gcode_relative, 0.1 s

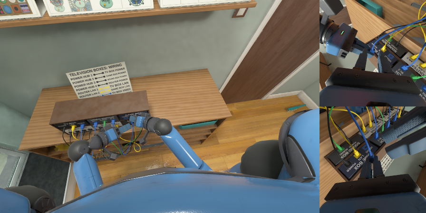R 429 78 202, 56 62 -54, -11 71 70, 10. L 374 115 221, 53 -64 -56, 12 71 -70, 33. Base. Camera 98 -12 833, 52 -9 -85, -17 -99 0

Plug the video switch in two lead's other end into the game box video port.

T1 G91 G1 X0.0 Y0.0 Z0.0 A0.0 B0.0 C0.0 S0.0
T2 G91 G1 X6.2 Y-6.1 Z-6.1 A0.0 B0.2 C-0.2 S32.9
